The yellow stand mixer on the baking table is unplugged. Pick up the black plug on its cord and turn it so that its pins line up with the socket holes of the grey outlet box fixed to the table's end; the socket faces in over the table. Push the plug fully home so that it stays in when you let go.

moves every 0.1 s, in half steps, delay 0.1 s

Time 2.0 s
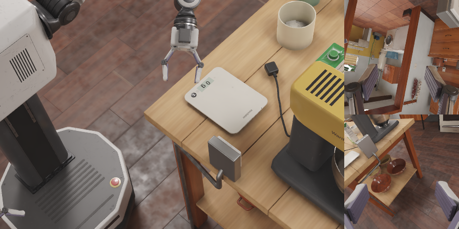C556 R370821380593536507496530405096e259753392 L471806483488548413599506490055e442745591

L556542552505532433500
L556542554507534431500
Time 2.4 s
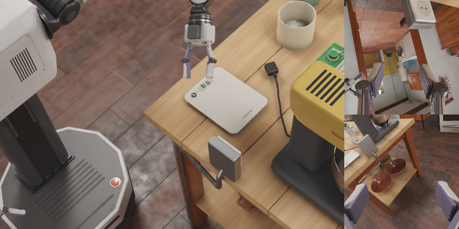C556 R371821380593536507496530405096e259753392 L482814492492555417590468471056e445753597

L558544556507536429500
L558542558509538429500
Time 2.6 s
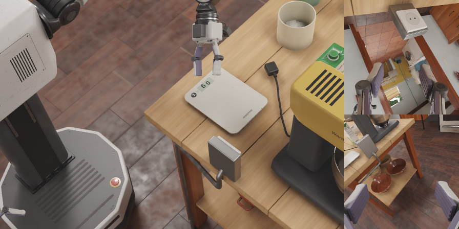C556 R371821380593536507496530405096e259753392 L489819498497558419571444457056e447761603

L558542558509538431500
L556542556509538433500
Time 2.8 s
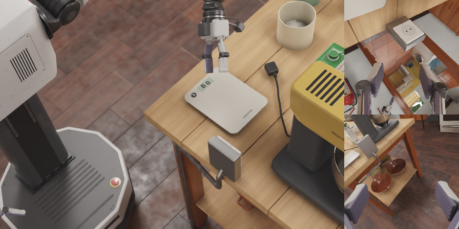C556 R371821380593536507496530405096e259753392 L494823503499560420555434449056e448764605

L556542558511538433500
L556540558513540433500
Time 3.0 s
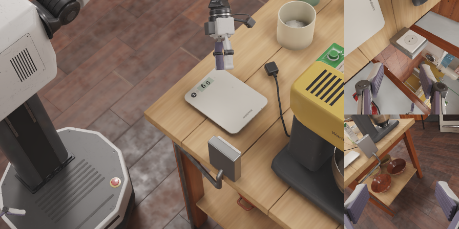C556 R371821380593536507496530405096e259753392 L501828510504563422526424440056e448773609

L554540560513540433500
L554540560515542433500
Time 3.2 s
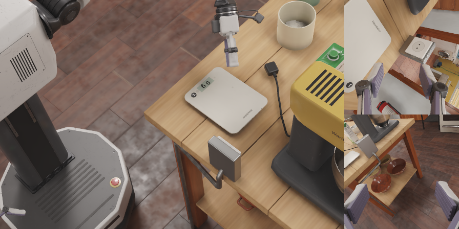C556 R371821380593536507496530405096e259753392 L505831514506565424506424436056e449775610

L554538560516542435500
L552538563518544435500
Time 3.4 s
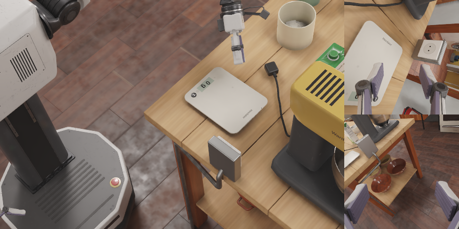C556 R371821380593536507496530405096e260753392 L511835520510566426479428433056e449780612

L550538563520542436500
L550538563522542436500
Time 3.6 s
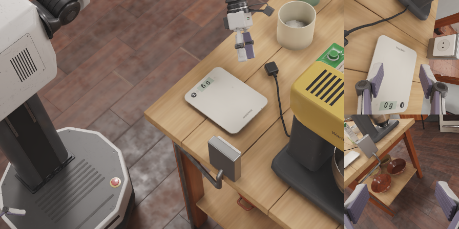C556 R371821380593536507496530405096e260753392 L516840526514568428455439435056e449784613

L548534559522540440500
L546532555520538444500
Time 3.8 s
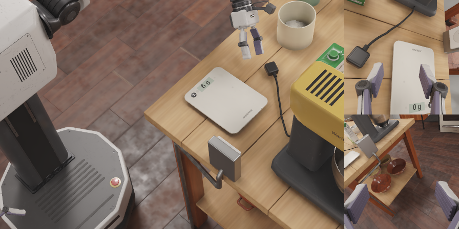C556 R371821380593536507496530405096e260753392 L523845534519570431431460440056e449788614

L539530545517534451500
L533530538515530457500
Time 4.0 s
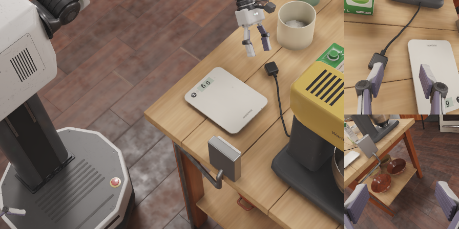C556 R371821380593536507496530405096e260753392 L526847537522570432421472446056e449789614

L524532524515526463500
L515532513512520471500
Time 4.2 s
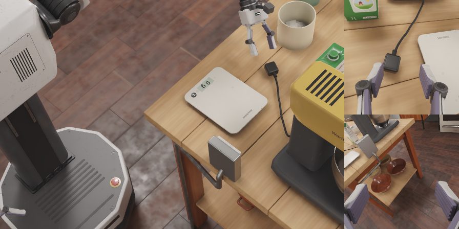C556 R371821380593536507496530405096e260753392 L530851541525570433412487454056e450789614

L506520504509512481500
hold
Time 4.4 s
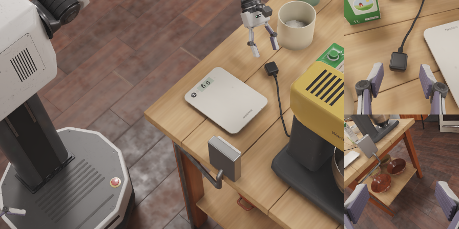C556 R371821380593536507496530405096e260753392 L531854542527570434409496459056e451788612

L496496500
hold
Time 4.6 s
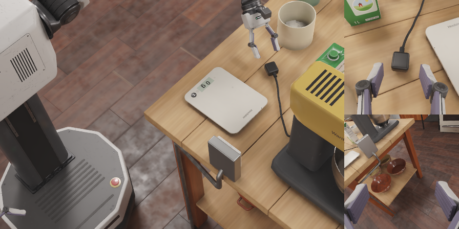C556 R371821380593536507496530405096e260753392 L532855542528570435408499460056e451787611

hold
hold
L499520492494502498500
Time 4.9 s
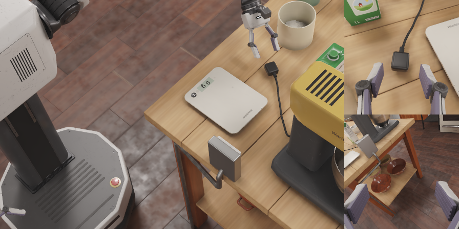C556 R371821380593536507496530405096e259753392 L532854542528570435408499460056e451787611

L505542484490504499500
L510550477492502499500
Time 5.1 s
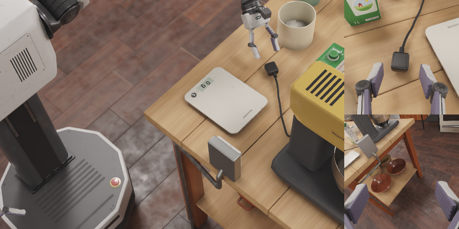C556 R371821380593536507496530405096e260753392 L532857541527568432408498461056e454785606

L512536473
L508522475
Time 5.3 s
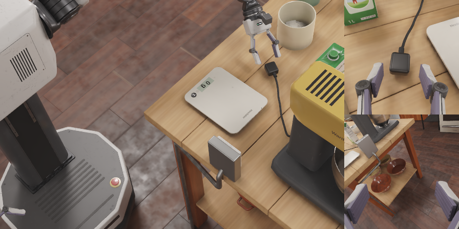C556 R371821380593536507496530405096e260753392 L533861539527567431408497462056e456784602

L503514482
L501504492
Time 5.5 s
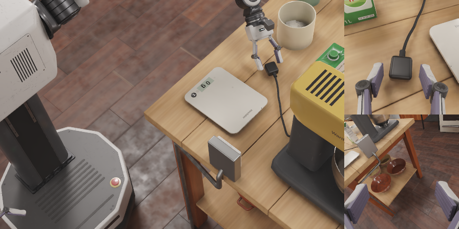C556 R371821380593536507496530405096e259753392 L534865536527567431408497462056e460782595

hold
hold
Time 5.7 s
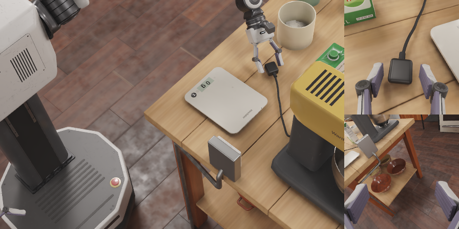C556 R371821380593536507496530405096e259753392 L535865535527567431408498462056e460782594

L496498500
L496498500500500500460
L496498500500500500460
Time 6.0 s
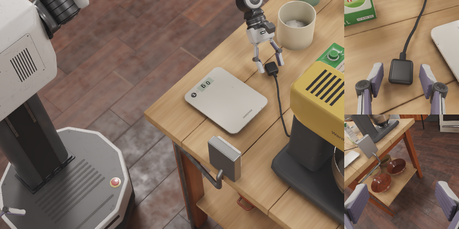C556 R371821380593536507496530405096e259753392 L535865535527567431408498462056e460782594

L496496500500500498460
L496496500500500498463
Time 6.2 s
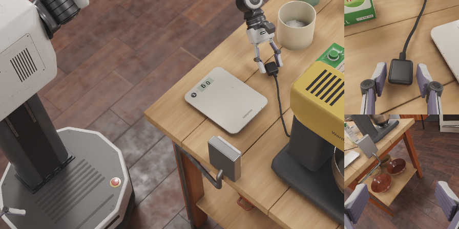C556 R371821380593536507496530405096e259753392 L535865535527567431408497462037e460782594

hold
hold
